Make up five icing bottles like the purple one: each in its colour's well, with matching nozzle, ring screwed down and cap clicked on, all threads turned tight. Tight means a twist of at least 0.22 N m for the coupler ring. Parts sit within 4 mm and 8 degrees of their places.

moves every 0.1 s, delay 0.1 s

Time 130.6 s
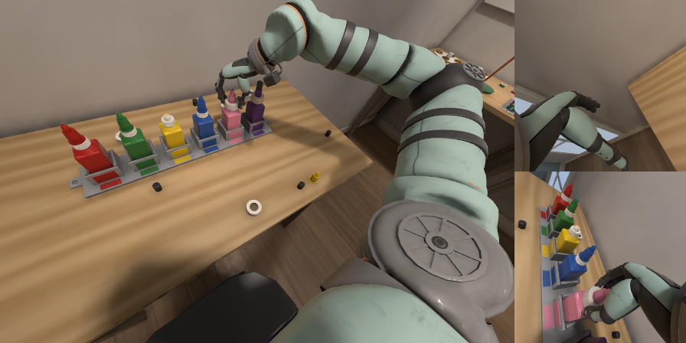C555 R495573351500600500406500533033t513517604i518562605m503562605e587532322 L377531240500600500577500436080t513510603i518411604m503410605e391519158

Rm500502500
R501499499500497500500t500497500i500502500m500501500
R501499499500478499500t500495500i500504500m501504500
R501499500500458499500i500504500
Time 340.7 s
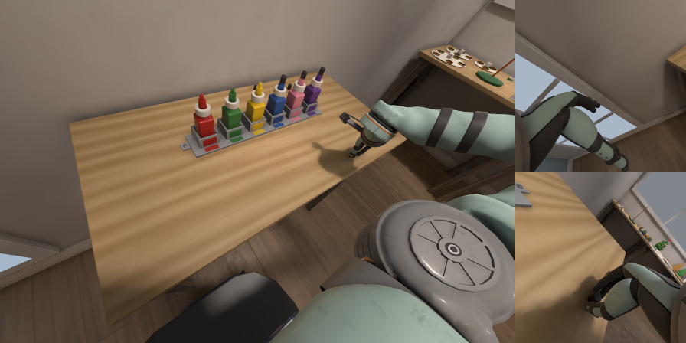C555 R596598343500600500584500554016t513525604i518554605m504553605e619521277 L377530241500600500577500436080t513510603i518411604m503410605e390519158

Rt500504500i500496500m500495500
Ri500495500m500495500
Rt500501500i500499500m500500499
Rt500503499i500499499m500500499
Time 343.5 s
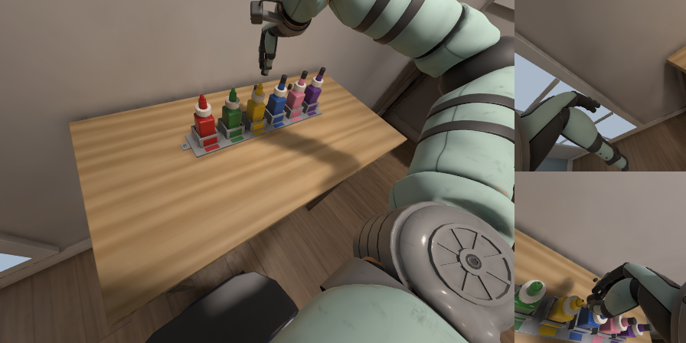C555 R512555363500600499479501598010t513527605i518550605m503549606e589521318 L377530240500600500577500436080t513510603i518411604m503410605e391519158

hold
hold
hold
R500503501
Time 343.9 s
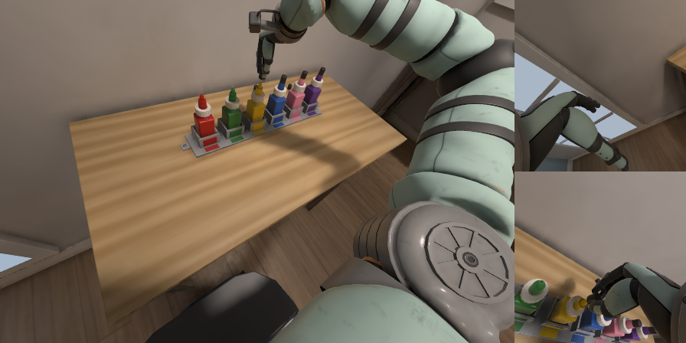C555 R512557363499600500478500598010t513527605i518550605m503549606e589522318 L377530240500600500577500436080t513510603i518411604m503410605e391519158

R500507501500500499500
R501508500
R501509500
R501508499
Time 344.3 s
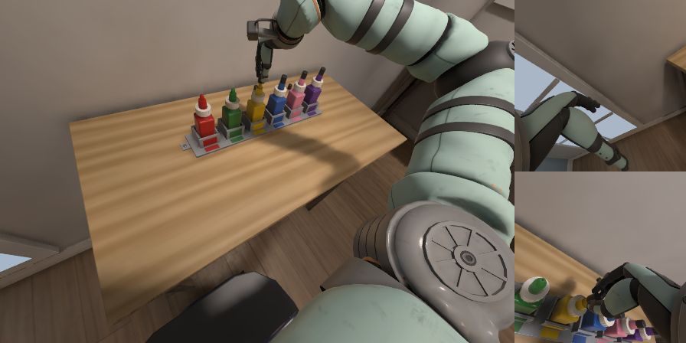C555 R512561364500600500478500598010t513527605i518550605m503549606e589523319 L377530240500600500577500436080t513510603i518411604m503410605e391519158

R501507499
R501504499
hold
hold
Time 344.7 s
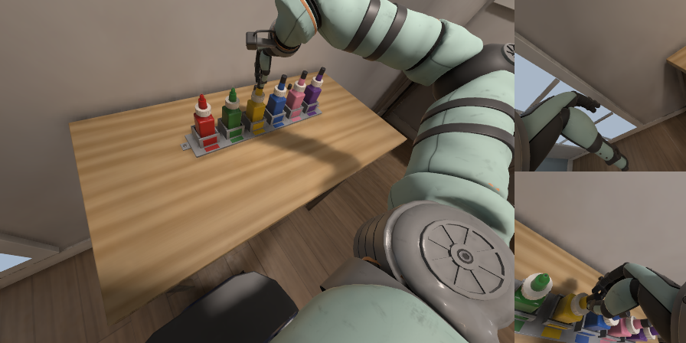C555 R512563363500600500478500598010t513527605i518550605m503548606e589523319 L377530240500600500577500436080t513510603i518411604m503410605e391519158

Rt500504499i500498500
Rt500501500i500499500m500499500
Rt500499500i500501500m500501500
Rt500498500m500502500
Rt500498500i500502500m500502500
Rt500497500i500503500m500503500
Ri500504500m500504500
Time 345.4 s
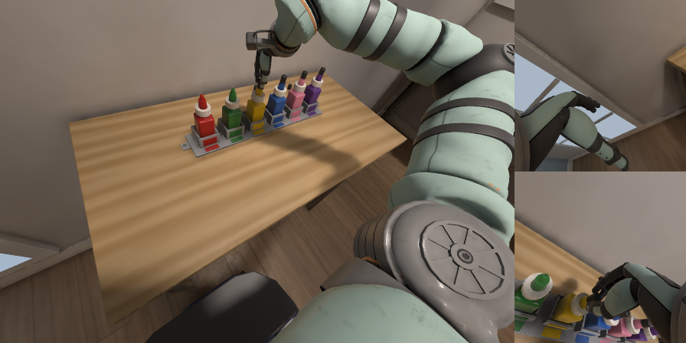C555 R512563363500600500478500598015t513524605i518552605m503551606e589523319 L377530240500600500577500436080t513510603i518411604m503410605e391519158

Rt500499500m500505500
hold
hold
Rt500499500i500501500m500502500
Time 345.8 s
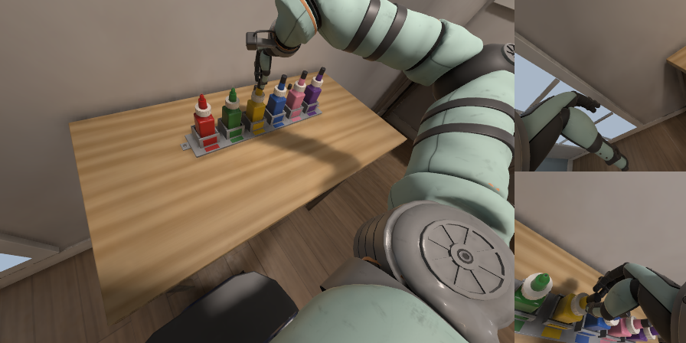C555 R512563363500600500478500598020t513523605i518555605m503556606e589523319 L377530240500600500577500436080t513510603i518411604m503410605e391519158

R501494500t500498500i500502500
R501489500
R500487500501500501500
R500487500
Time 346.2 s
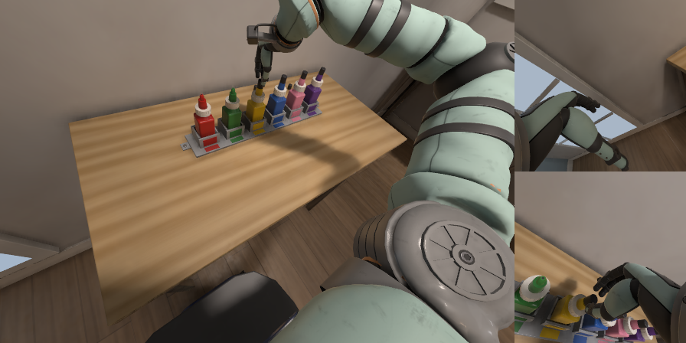C555 R512561364500600500478500598023t512521605i518557605m503557606e589523318 L377530240500600500577500436080t513510603i518411604m503410605e391519158

R500490503500500500500
R499495506
R498499508
R498501508
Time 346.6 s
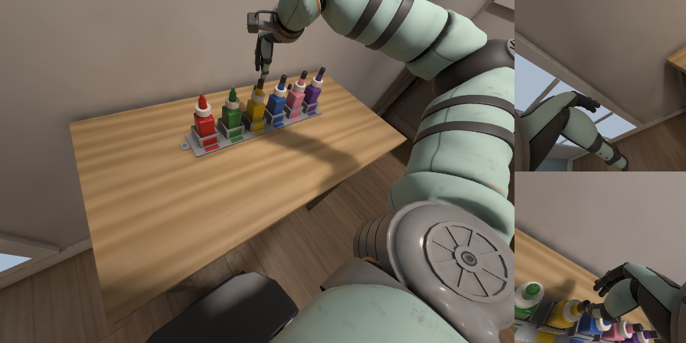C555 R511558366500600500478500598023t512521605i518557605m503557606e588522319 L377530240500600500577500436080t513510603i518411604m503410605e391519158

hold
R501499500
hold
hold
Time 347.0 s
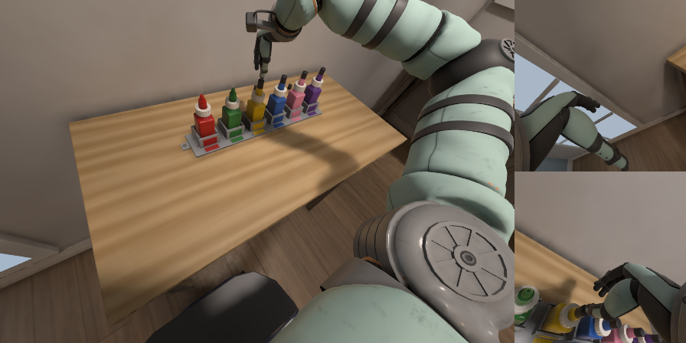C555 R511558368500600500478500598023t512521605i518557605m503557606e587523320 L377530240500600500577500436080t513510603i518411604m503410605e391519158

R500501499
R501503499
R502504501
R502505502
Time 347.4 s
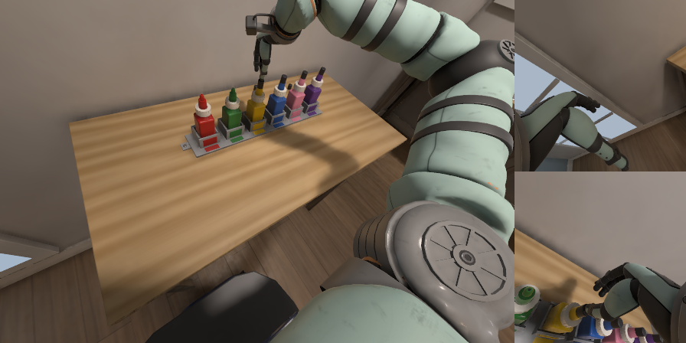C555 R511560368500600500478500598024t513520605i518557605m503557606e587523320 L377530240500600500577500436080t513510603i518411604m503410605e391519158

R502507503m500501499
R502509504t499501499
R502511505t499502499
R502512505
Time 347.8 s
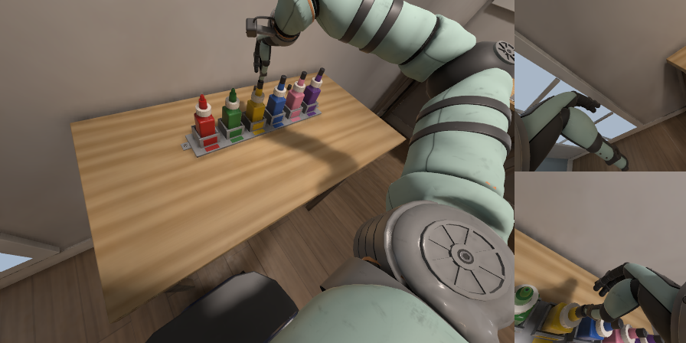C555 R511560370499600500478500598027t514518604i518557605m503558605e587524321 L376531241500600500577500436080t513510603i518411604m503410605e390519159

Rt498504500
Rt498505500
Rt498506500
hold
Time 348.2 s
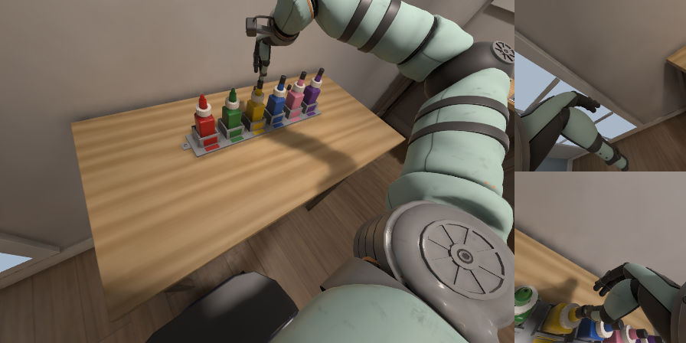C555 R511560370499600499478501597027t513518604i518557605m503558605e587524322 L376531241500600500577500436080t513510603i518411604m503410605e390519160

R502510503t498505500i500502500m500502500
R503501505501501499500
R503491509502503499500
R503487516502506500500t498504500
R503489521502509501500t500499500
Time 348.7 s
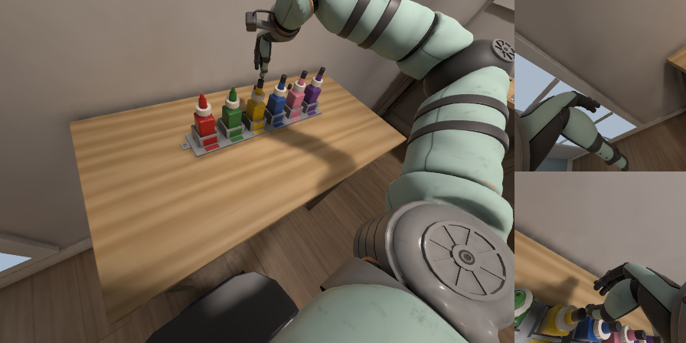C555 R512558372500600499481501598025t512522604i518559605m503560605e585523321 L377530241500600500577500436080t513510603i518411604m503410605e390519158

R503505529501513500500t501497500
R503521537501516500500
R503531539501516500500
R503535538501515500500
